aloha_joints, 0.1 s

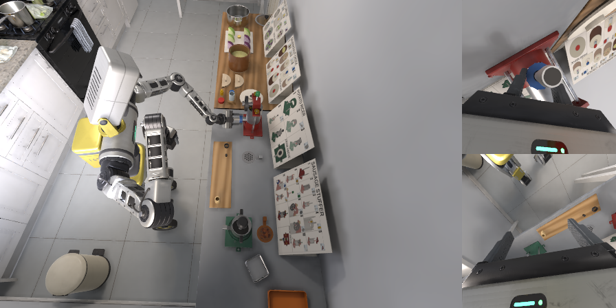R joints 121 40 -75 124 -50 103 -58, 260 -120 380, 0 0 -100, 50 87 0, 110. L joints 70 38 -106 81 -7 -54 66, 648 262 70, 91 19 -37, 12 72 68, 47. Torso joints 470. Base. Camera 436 -575 1161, 9 47 -88, 99 -14 3
[1.226, 0.670, -1.857, 1.407, -0.116, -0.938, 1.143, 0.43, 2.112, 0.698, -1.316, 2.162, -0.874, 1.793, -1.016, 1.00, 0.470, 0.000, 0.000, 0.000]

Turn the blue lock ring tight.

[1.204, 0.545, -1.969, 1.298, -0.255, -1.164, 0.956, 0.39, 2.111, 0.698, -1.316, 2.163, -0.875, 1.792, -1.016, 1.00, 0.470, 0.000, 0.000, 0.000]
